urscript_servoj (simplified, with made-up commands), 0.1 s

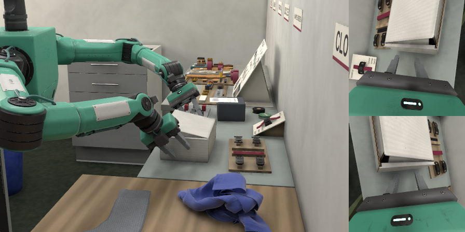R joints 74 70 -86 124 -124 45 -21, 582 -260 49, 60 34 -72, 80 -18 57, 44. L joints 84 37 -93 102 -105 43 -41, 651 26 64, 37 -57 -73, -81 18 -56, 44. Torso joints 525. Base. Camera 512 -1534 513, 4 96 -27, 100 -4 0
right: servoj([1.2957, 1.2156, -1.5001, 2.1560, -2.1701, 0.7936, -0.3650])
right: rq_move(152)
left: servoj([1.4743, 0.6425, -1.6165, 1.7853, -1.8286, 0.7425, -0.7233])
left: rq_move(153)
set_torso([0.525])
set_base([0.000, 0.000, 0.0000])

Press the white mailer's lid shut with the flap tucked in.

right: servoj([1.2871, 1.1852, -1.4983, 2.1522, -2.2000, 0.8074, -0.3329])
left: servoj([1.4702, 0.6145, -1.6500, 1.7792, -1.8769, 0.7164, -0.6844])
set_torso([0.523])
